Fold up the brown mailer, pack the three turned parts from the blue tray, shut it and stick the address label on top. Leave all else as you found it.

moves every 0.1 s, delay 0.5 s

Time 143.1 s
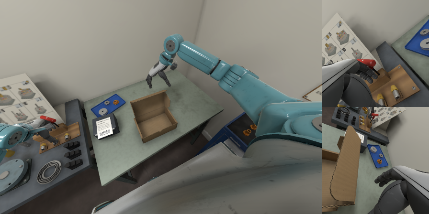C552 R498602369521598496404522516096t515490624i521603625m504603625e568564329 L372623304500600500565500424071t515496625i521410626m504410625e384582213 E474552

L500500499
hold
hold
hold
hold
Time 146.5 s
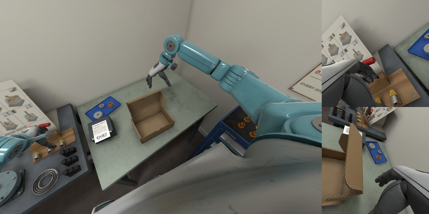C552 R498602369521598497404521516096t515490624i521604625m504603625e568564330 L371624298497600507574507433069t515494625i522410624m507409625e384583205 E474552

Li500504500m501500499
Lt500502499i500501500m501497499
L505498495t500502500i500499500
L510495484m500496500
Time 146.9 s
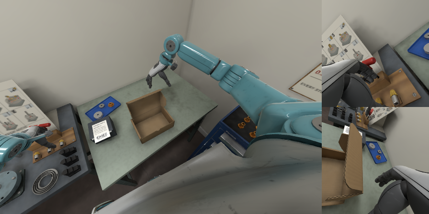C552 R498602369521598497404521516096t515490624i521604625m504603625e569564330 L371624298497600506573507433069t515494625i521409625m507409626e384583205 E474552

L510491475m498499500
L507487473m497502501
L502484474
L500482476
L499480477
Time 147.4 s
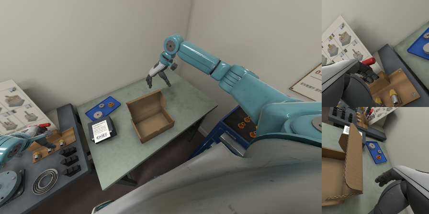C552 R498602369521598496404521516096t515490624i521604625m504603625e569564329 L372623296497600506573506432070t515495624i521411625m507408624e383582202 E474552

L499480477m500501500
L499486484
hold
hold
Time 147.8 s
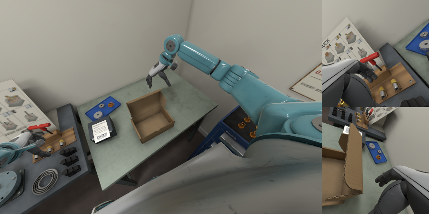C552 R498602369521598496404521516096t515490624i521604625m504603625e569564329 L375616284497600505572506431071t515496625i521411625m504410625e380574192 E474552

hold
hold
L499502511496511498500
L498504523492521496500
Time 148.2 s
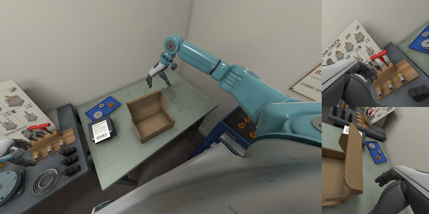C552 R498602369521598496404521516096t515490624i521604625m504603625e569564329 L374611278497600505572506431070t515496625i521411625m504410625e378565186 E474552

L497504530491526496500
L498504530491527496500
L498504529491527496500
L498504528492525496500
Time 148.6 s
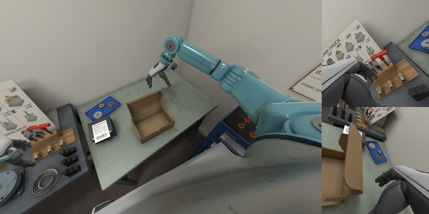C552 R498602369521598496404521516096t515490624i521604625m504603625e569564329 L374611278497600504571505430070t515496625i521411625m504410625e378566187 E474552

L499502522495516497500
L500501516
L501500512500499501500
L502500511501497501500
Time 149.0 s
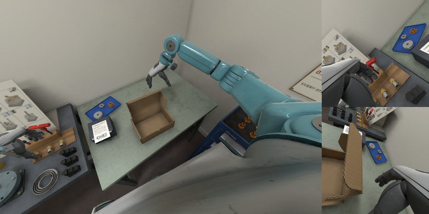C552 R498602369521598497404521516096t515490624i521604625m504603625e569564329 L374613289503600491541490409070t515496625i521411625m504410625e377571201 E474552

L502500512501496500500
L500500512500495500500
L498500512500495500500
L497501511500494501500
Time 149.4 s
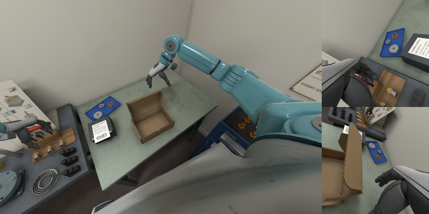C552 R498602369521598497404521516096t515490624i521604625m504603625e569564329 L373613298504599484523483404070t515496625i521411625m504411625e378574212 E474552

L496501511500494501500
L495500511500494500500
L493500510500493500500
L491500508500492500500
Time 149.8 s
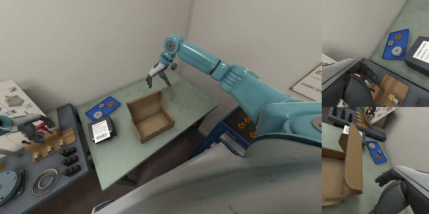C552 R498602369521598496404521516096t515490624i521604625m504603625e569564329 L374613303505599485530484406070t515496625i521411625m504411625e380575217 E474552

L492500506500494500500
L493500504500495501500
L494501502500495501500
L495500502500495500500
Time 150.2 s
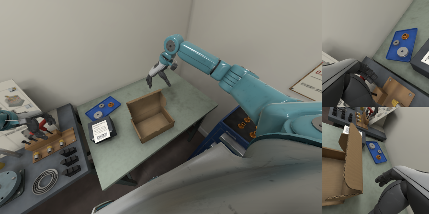C552 R498602369521598496404521516096t515490624i521604625m504603625e569564329 L372613307506599485537484408070t515496625i521411625m504411625e381576222 E474552

hold
L501500501
L511500501
L522501500
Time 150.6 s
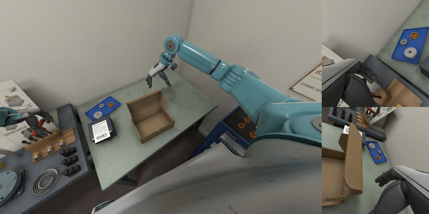C552 R498602369521598496404521516096t515490624i521604625m504603625e569564329 L369614310507599485545484412070t515496625i521411625m504411625e382576224 E474552

L527504493501500501500
L523510486503500502500t500501500i500499500m500499500
L513518484507500504500
L506522487511500505500
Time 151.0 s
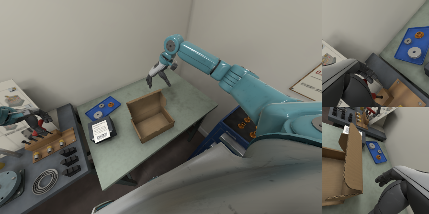C552 R498602369521598496404521516096t515490624i521604625m504603625e569564329 L368614310508599485548484414070t515496625i521411625m504411625e382576225 E474552

L502516492508500504500
hold
hold
L500500501500500500500
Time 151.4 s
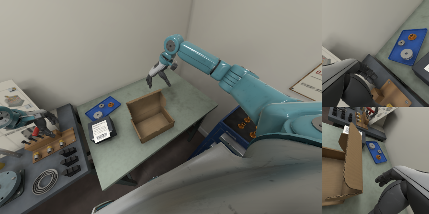C552 R498602369521598496404521516096t515490624i521604625m504603625e569564329 L378618306504599490549490413071t515496625i521410625m504410625e382580218 E474552

hold
hold
B500502496
B501506485
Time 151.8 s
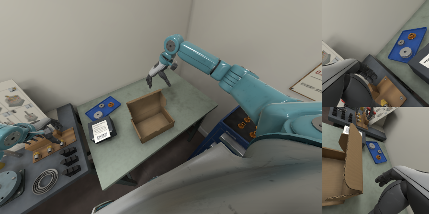C552 R498602369521598496404521516096t515490624i521604625m504603625e569564329 L379622304500600498549498413071t515496625i521410625m504410625e383582212 E474552

B503512470
B504518455
B505523443
B506527434
B507528430
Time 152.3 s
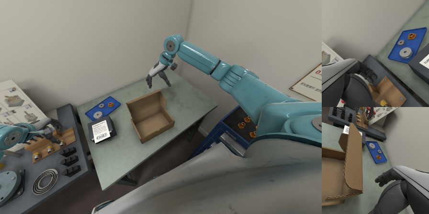C552 R498602369521598496404521516096t515490624i521604625m504603625e568564329 L378622304500600498549498413071t515496625i521410625m504410625e383582212 E474552

B507528430
B507526435
B506523443
B504518455
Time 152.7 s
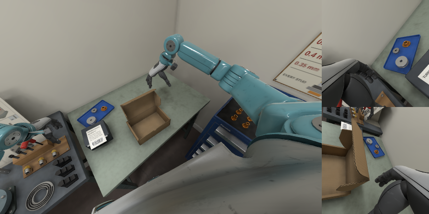C552 R498602369521598497404521516096t515490624i521604625m504603625e570564327 L379622305500600498549498413071t515496625i521410625m504410625e381582215 E474552

B502512469
B501506485
hold
hold
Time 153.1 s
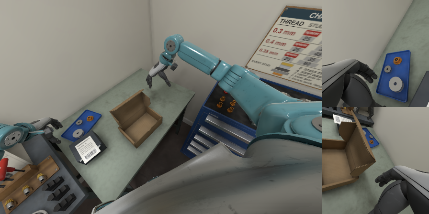C552 R498602369521598497404521516096t515490624i521604625m504603625e570564328 L379622305500600498549498413071t515496625i521410625m504410625e382582214 E474552

hold
hold
hold
E504500
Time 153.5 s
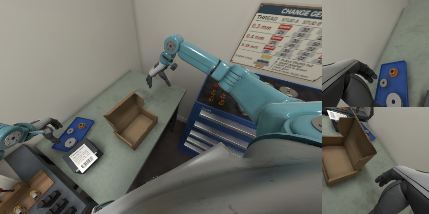C552 R498602369521598496404521516096t515490624i521604625m504603625e569564329 L379622305500600498549498413071t515496625i521410625m504410625e383582212 E474552

E524500
E555500
E588500
E610500
E616500
